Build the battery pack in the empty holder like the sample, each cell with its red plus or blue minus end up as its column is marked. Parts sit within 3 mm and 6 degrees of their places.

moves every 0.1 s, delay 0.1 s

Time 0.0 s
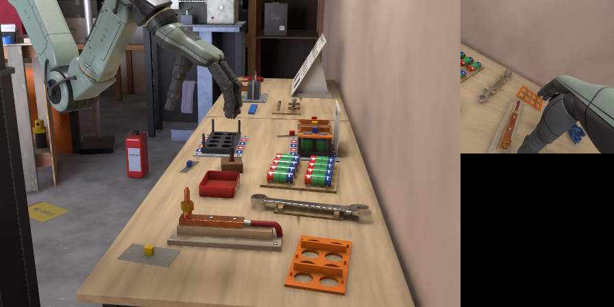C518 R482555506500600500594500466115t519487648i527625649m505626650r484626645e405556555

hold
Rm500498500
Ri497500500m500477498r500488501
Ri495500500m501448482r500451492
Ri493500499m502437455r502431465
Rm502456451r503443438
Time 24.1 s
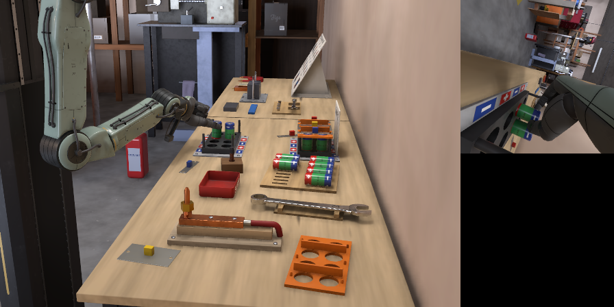C518 R485609675584542534463499593014t520533648i521577650m509554576r486552568e394595563

hold
Rt501510498i501491498
Rt501500500i500499500
Rt500499500i500501500
hold
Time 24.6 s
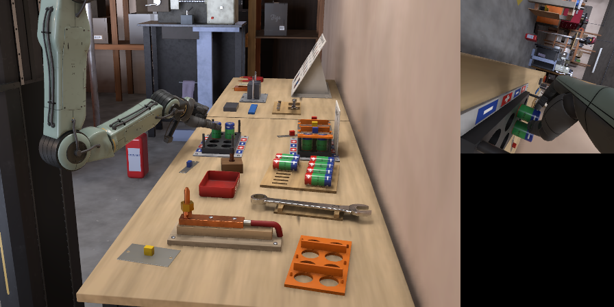C518 R484609675584542534463499593016t520531649i520578650m509554576r486552568e394595563

Rt500500499i500501500
Rt500499500
R500500499t500495500i499505500m500500501r500500501
Ri499506499m500499506r500498505
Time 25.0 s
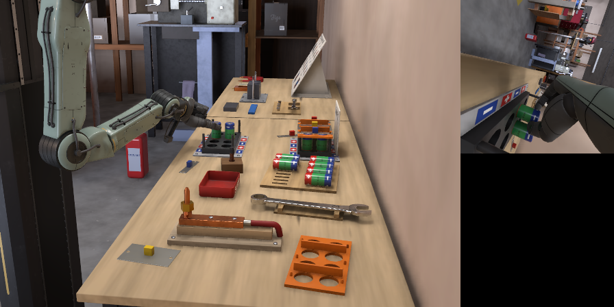C518 R484609675584542534463499593019t520529648i520581650m509554576r486552568e394595563

Rt500497500i499505500m499499507r501497508
Ri500502500m499500507r501497508
R499497500m500500507r500499506
R496490498m500498505r500500504
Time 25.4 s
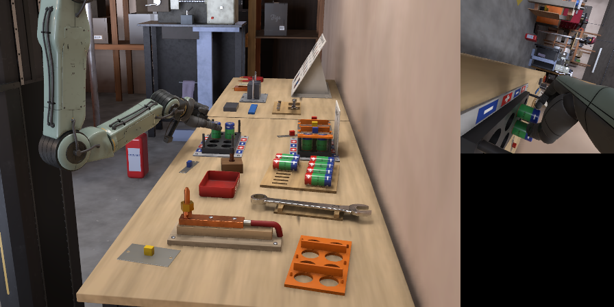C518 R484609674584542534463499593024t520526648i520586650m508553585r487548577e394595563

R500482493500501504500m500499504
R512476486499503509500
R526477480498505514500
R539483477497507518500m500501501
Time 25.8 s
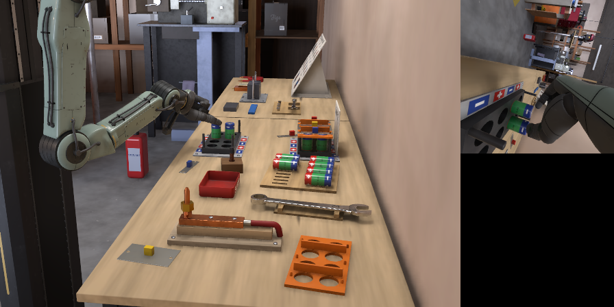C518 R487601670581550532465496594024t520526648i520586650m508552589r487549579e397596568

R547489476497508520500
R551494475497508521500
R552497473497508522500
R551498470497508522500
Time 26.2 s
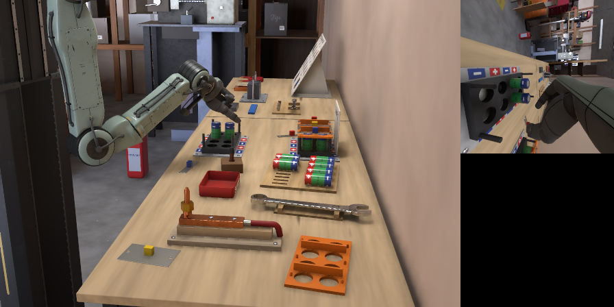C518 R506598658565573522477491597024t520526648i520586650m508553589r487549579e416595581

R548499467497508522500
R546501463498508523500
R542503459499508524500
R538505456500508524500
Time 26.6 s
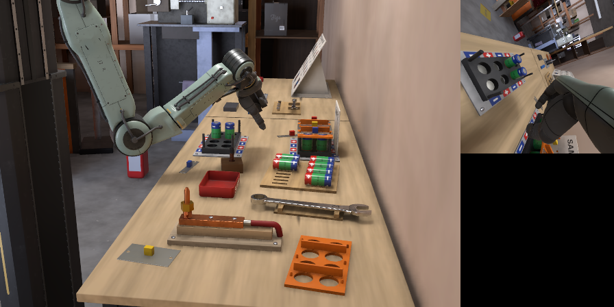C518 R525600642538591515493487599024t520526648i520586650m508553589r487549579e441589584

R532507453501508524500
R526509451502507523500
R521510451502506521500
R518511453502506519500
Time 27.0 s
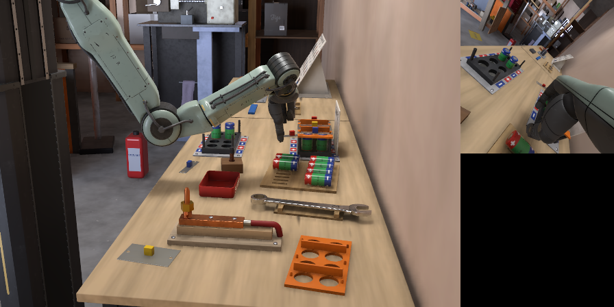C518 R537604621504599516508484598024t520526648i520586650m508553589r487549579e458581576

R516511459501505517500
R513511467501504514500
R509510476501503510500
R505508485500502506500
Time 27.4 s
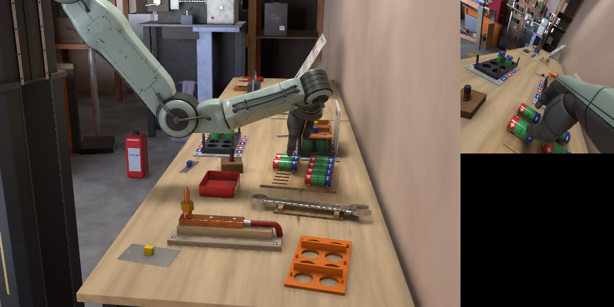C518 R542608604481596520519484597024t520526648i520586650m508553589r487549579e468574569

R503506493
R501505498499501500500
R500504500500501500500
hold
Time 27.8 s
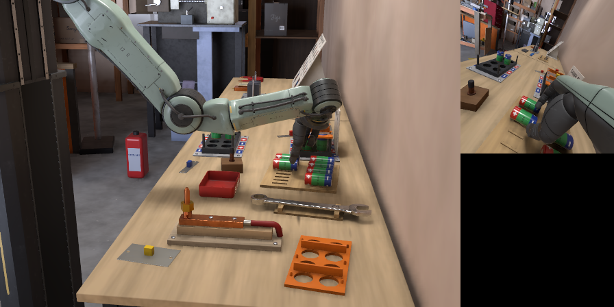C518 R543611601478595520522484596024t520526648i520586650m508553589r487549579e469573568

hold
hold
R501508500
R501516500500501499500
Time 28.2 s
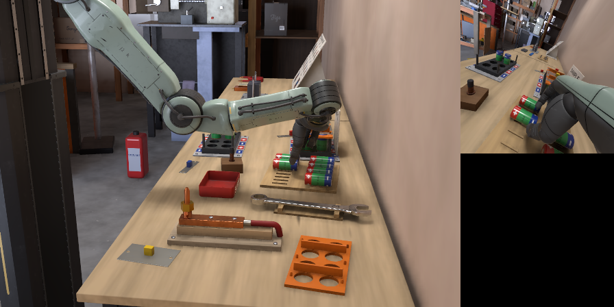C518 R543612601478595521522484596024t520526648i520586650m508553589r487549579e469573568

R501517500
R500513500
R500506500
hold
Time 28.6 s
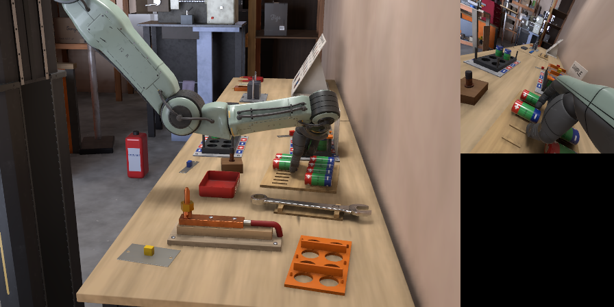C518 R543618601478595521522484596024t520527648i520586650m508553589r487549579e468574568

hold
hold
hold
hold
